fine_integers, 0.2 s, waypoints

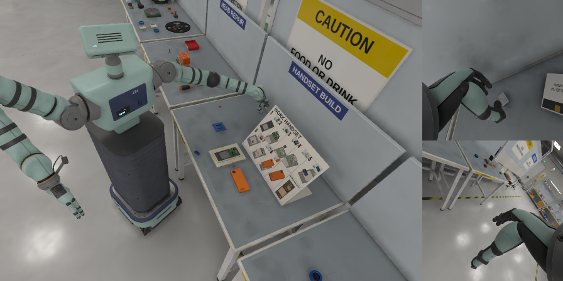R 308 -411 209, 0 0 -100, 100 0 0, 81, tips 13 -10 103, 18 89 104, 3 90 105. L 396 762 34, 0 0 -100, 2 -100 0, 21, tips 13 -16 91, 14 -63 92, 5 -36 62. Base. Camera 885 -397 1041, -40 52 -75, 73 67 8
30807,-41110,20913,-22186,-22207,10,8060,1260,-1033,10330,1784,8898,10428,338,8962,10529,39596,76209,3440,31411,385,-4,2086,1316,-1605,9054,1353,-6262,9154,538,-3639,6199,0,0,0

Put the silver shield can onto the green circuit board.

30810,-41099,20908,-22175,-22196,-2,8060,1258,-1031,10331,1785,8896,10429,337,8960,10529,39686,76069,3438,31408,386,-4,2118,1313,-1597,9056,1366,-6305,9125,538,-3639,6209,1,0,1
